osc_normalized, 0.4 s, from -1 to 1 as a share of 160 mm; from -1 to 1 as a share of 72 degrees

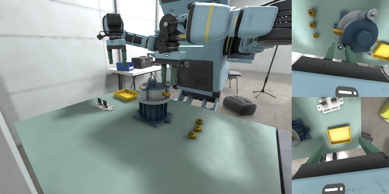R 429 -296 222, 0 0 -100, 0 -100 0, 110. L 440 50 170, 0 -1 -100, 0 -100 1, 32. Base. Camera 915 335 311, -71 -61 -36, -65 76 -1

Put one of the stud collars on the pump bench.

[0.000, 0.000, 0.000, 0.000, 0.000, 0.000, -1.00, -0.001, 0.000, -0.007, 0.000, 0.000, 0.000, 0.75, 0.000, 0.000, 0.000]
